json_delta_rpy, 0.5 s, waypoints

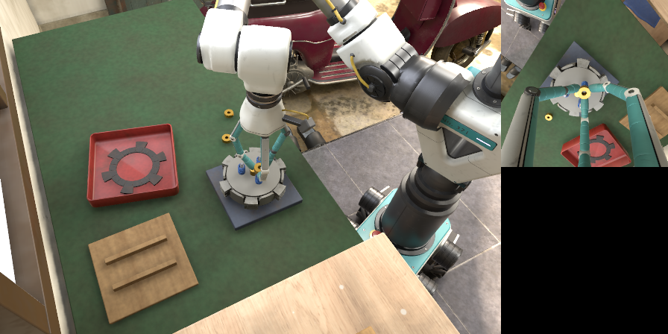R 446 -272 116, 0 0 -100, 99 -16 0, 18, tips 0 -16 198, 13 8 198, -13 8 198. Camera 817 47 787, -43 -40 -81, -70 72 2

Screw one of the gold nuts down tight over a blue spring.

{"arm": {"position": {"x": 0.9, "y": 0.2, "z": -4.0}, "rotation": {"roll": 0.3, "pitch": -0.2, "yaw": 19.3}, "grip": 0.02, "thumb": {"thumb_x": 0.0, "thumb_y": 16.9, "thumb_z": -6.1}, "index": {"index_x": -22.1, "index_y": -13.6, "index_z": -10.0}, "middle": {"middle_x": 23.0, "middle_y": -12.0, "middle_z": -10.0}}}
